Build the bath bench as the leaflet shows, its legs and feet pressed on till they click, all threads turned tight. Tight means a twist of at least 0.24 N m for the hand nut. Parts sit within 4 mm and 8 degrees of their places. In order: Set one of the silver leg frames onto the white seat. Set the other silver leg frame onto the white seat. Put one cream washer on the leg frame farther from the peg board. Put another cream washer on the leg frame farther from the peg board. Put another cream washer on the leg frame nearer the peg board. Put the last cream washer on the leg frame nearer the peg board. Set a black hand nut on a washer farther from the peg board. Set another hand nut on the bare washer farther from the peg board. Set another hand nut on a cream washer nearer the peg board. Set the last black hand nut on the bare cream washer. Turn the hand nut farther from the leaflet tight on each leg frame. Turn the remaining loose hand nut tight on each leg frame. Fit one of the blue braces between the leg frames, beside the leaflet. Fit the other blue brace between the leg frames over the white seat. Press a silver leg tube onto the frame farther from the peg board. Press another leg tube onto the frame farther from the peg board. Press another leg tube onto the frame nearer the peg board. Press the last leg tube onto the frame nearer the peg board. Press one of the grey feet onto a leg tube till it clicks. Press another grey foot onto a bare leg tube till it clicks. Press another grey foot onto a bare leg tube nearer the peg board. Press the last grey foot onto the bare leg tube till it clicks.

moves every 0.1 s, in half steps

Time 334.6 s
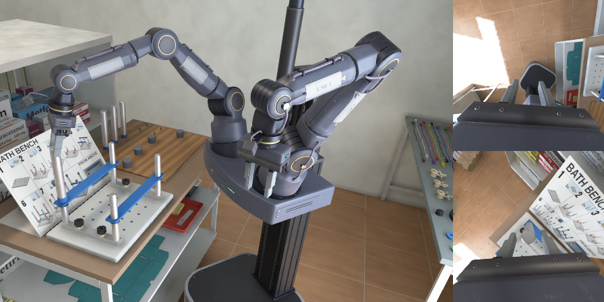C528 R377640499479597488450500587052e452564549 L526620431500600500417500555042e591544471

R506444532
R511458567500502500500
R511472598500506500500
R510482611500508500500
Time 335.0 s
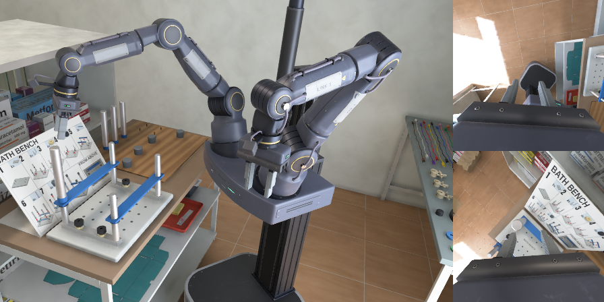C528 R378631511479597488451500587052e456557557 L526620431500600500417500555042e591544471

R508490620500510500500
R506498620500510500500
R504506621500512500500
R502510621500514500500
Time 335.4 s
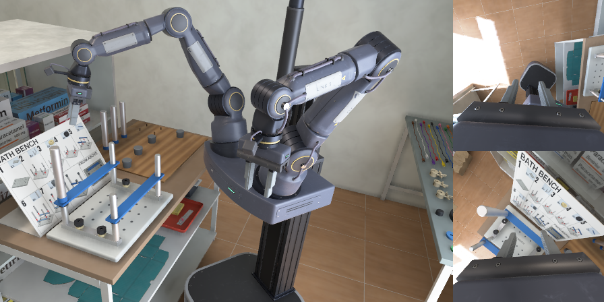C528 R379630532478597489457500590052e461550571 L526620431500600500417500555042e591544471

R500514620500518498500
R499516616500518498500
R497522618500520500500
R497524618502520500500
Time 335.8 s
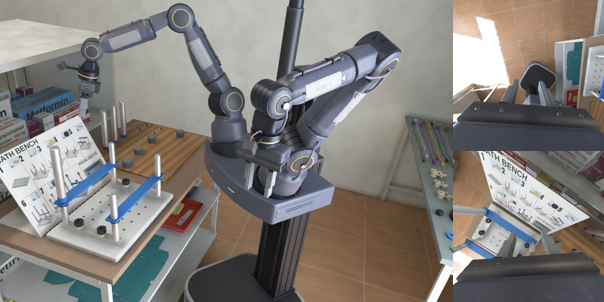C528 R378634560477597492470501595052e463549581 L526620431500600500417500555042e591544471

R496526614502520500500
R497528616500524500500
R496528614500524502500
R495528617500526500500
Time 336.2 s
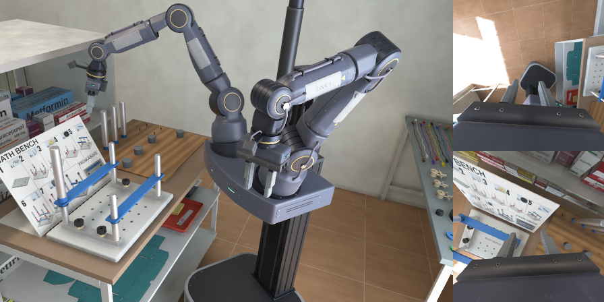C528 R377640584476597496486500599052e462550587 L526620431500600500417500555042e591544471

R494530615500526500500
R494532615500528500500
R497532616500530500500
R497530616500530502500
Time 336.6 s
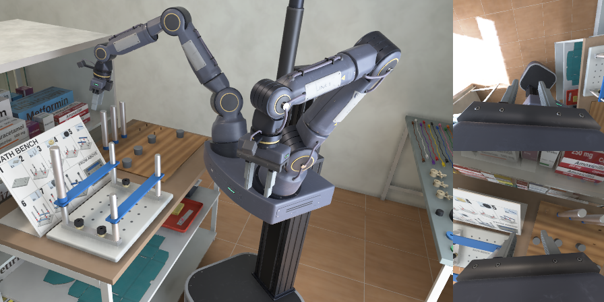C528 R376647607476597501506501600052e458554592 L526620431500600500417500555042e591544471

R497528616502530501500
R499528616502530500500
R499528616500532500500
R499526616500532500500
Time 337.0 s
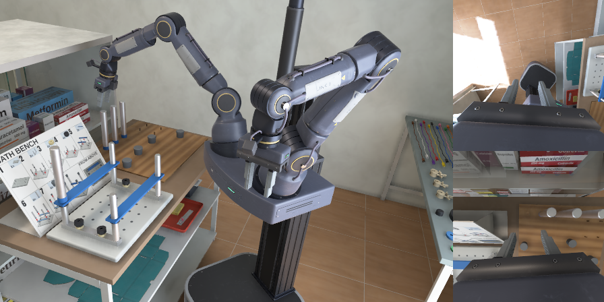C528 R375653631477597506528500596052e452561598 L526620431500600500417500555042e591544471

R500522612500528502500
R501522611500526502500
R502518597500522502500
R503514578500516500500
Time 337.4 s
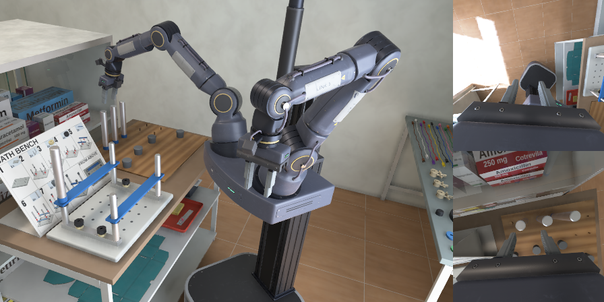C528 R375658654479597510545500589052e446570606 L526620431500600500417500555042e591544471

R503510559502510500500
R504510547
R503508536500502502500
R504506530
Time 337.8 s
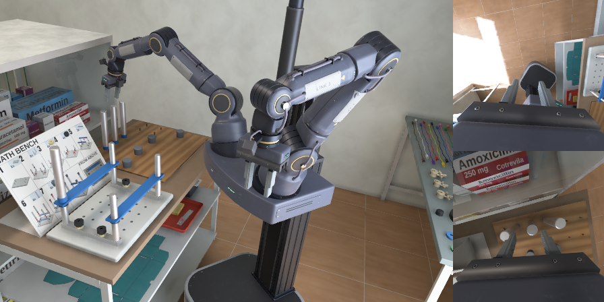C528 R375661664479597512549500587052e444577611 L526620431500600500417500555042e591544471

R502502516
hold
R502496500
hold
hold
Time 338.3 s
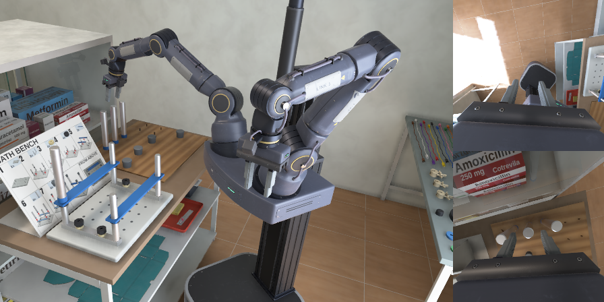C528 R375661667479597512550500587052e444578613 L526620431500600500417500555042e591544471

R502498500
hold
R501498498
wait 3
R503524497
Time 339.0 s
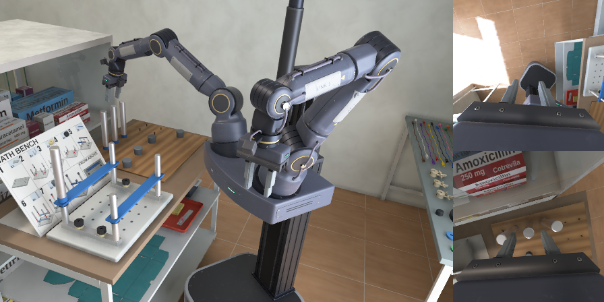C528 R375661666479597512549500587052e444578613 L526620431500600500417500555042e591544471

R505550495
R505566495
R504558499
R504556499
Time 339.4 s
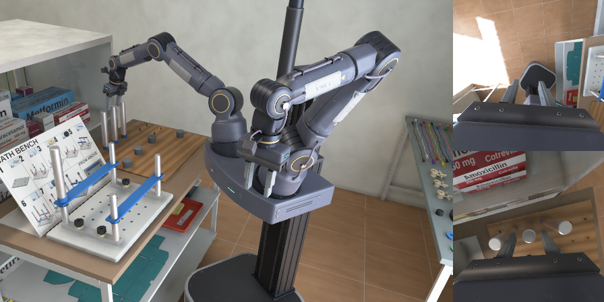C528 R375673666479597512549500587052e442582614 L526620431500600500417500555042e591544471

R502550500
R502532500
hold
hold
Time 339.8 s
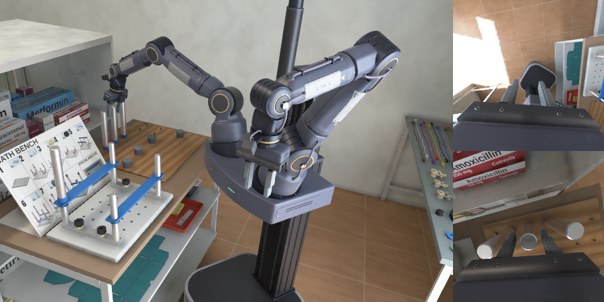C528 R375680666479597512550500587052e440586615 L526620431500600500417500555042e591544471

hold
R504498499
R504498499500500500460
R502498500500500500460
R502496500500500500460
R502498500
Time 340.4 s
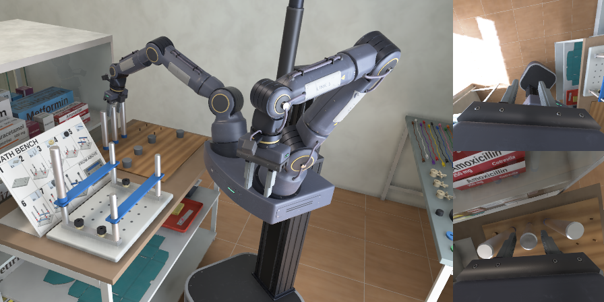C528 R375680666479597512550500587048e440586615 L526620431500600500417500555042e591544471

R502498500500500500460
R502498500500500500467
hold
hold
R504494499
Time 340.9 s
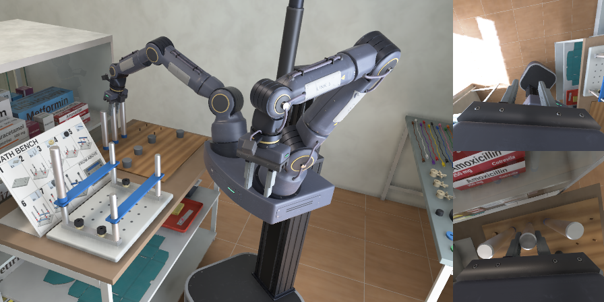C528 R375680666479597512550500587028e440586615 L526620431500600500417500555042e591544471

R502472500
R505450495
R516446467
R533456434500498500500
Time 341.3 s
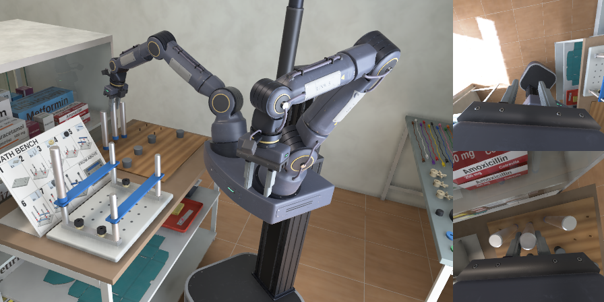C528 R377672661479597512549500587028e443580612 L526620431500600500417500555042e591544471

R543464409500496500500e529420443
R547464399500494500500e536420439
R548464395500494500500e544424445
R546466397500494498500
